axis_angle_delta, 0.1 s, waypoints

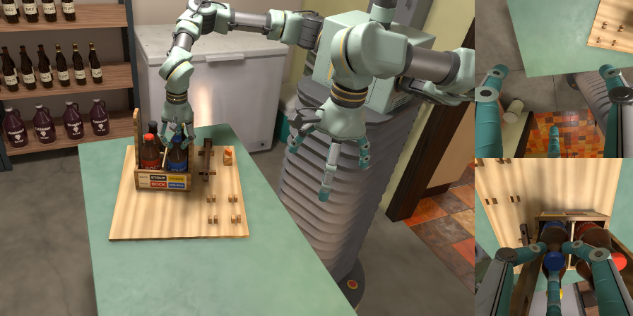R 551 -261 180, -1 -2 -100, 33 -94 1, 28, tips 0 -21 146, 19 11 146, -19 11 146. L 545 245 411, -1 0 -100, 7 -100 0, 142, tips 0 82 147, 71 -41 147, -71 -41 147. Base. Camera 1088 536 860, -57 -56 -61, -75 66 8

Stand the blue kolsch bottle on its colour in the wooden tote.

right position: 0.0 0.0 -0.1; gripper: 4.1; thumb: 0.0 -0.7 0.0; index: 0.6 0.3 0.0; middle: -0.6 0.4 0.0
left position: 0.0 0.0 0.0; rotation: 0.05 -0.05 -1.00 0.7
base: 0.0 0.0 0.0
